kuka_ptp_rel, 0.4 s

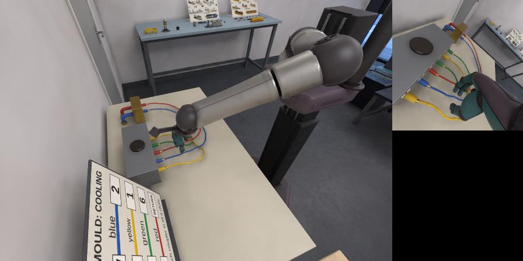R joints -50 77 -58 83 35 53 86, 577 55 94, 0 12 -99, 0 -99 -12, 25, tips 15 26 124, 24 67 125, 6 66 125, -10 40 66, -21 40 59. Torso joints 869. Base. Camera 673 516 648, -24 -67 -70, -94 35 -1

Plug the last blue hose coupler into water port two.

PTP_REL {A1 -1.05, A2 -2.35, A3 -1.18, A4 1.65, A5 -0.88, A6 0.97, A7 -0.78}
GRIP(25.6)
